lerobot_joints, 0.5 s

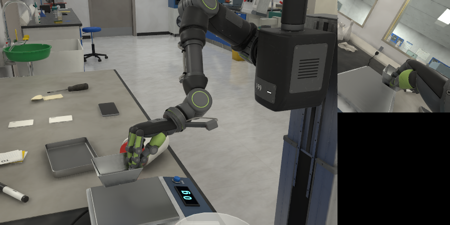R joints 127 -3 42 106 27 52 -30, 532 149 140, 46 29 -84, 86 8 50, 0, tips 14 45 112, 23 59 112, 7 57 115, -12 46 56, -26 44 51. Torso joints 779. Camera 673 854 533, -27 -89 -35, -96 30 -1
{"j1.pos": 126.7, "j2.pos": -2.9, "j3.pos": 41.8, "j4.pos": 106.5, "j5.pos": 26.9, "j6.pos": 52.2, "j7.pos": -29.9, "grip.pos": 0, "thumb_x.pos": 13.9, "thumb_y.pos": 45.5, "thumb_z.pos": 111.9, "index_x.pos": 23.3, "index_y.pos": 58.8, "index_z.pos": 111.8, "middle_x.pos": 6.7, "middle_y.pos": 57.0, "middle_z.pos": 115.2, "ring_x.pos": -12.0, "ring_y.pos": 46.0, "ring_z.pos": 56.2, "little_x.pos": -25.6, "little_y.pos": 44.5, "little_z.pos": 50.9, "t1.pos": 778.7}

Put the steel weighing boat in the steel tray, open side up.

{"j1.pos": 127.2, "j2.pos": 0.7, "j3.pos": 39.2, "j4.pos": 103.2, "j5.pos": 47.8, "j6.pos": 63.4, "j7.pos": -33.1, "grip.pos": 0, "thumb_x.pos": 25.9, "thumb_y.pos": 86.5, "thumb_z.pos": 84.9, "index_x.pos": 22.5, "index_y.pos": 40.4, "index_z.pos": 104.2, "middle_x.pos": 3.7, "middle_y.pos": 32.0, "middle_z.pos": 99.2, "ring_x.pos": -12.0, "ring_y.pos": 47.0, "ring_z.pos": 55.2, "little_x.pos": -25.6, "little_y.pos": 45.5, "little_z.pos": 50.9, "t1.pos": 778.9}
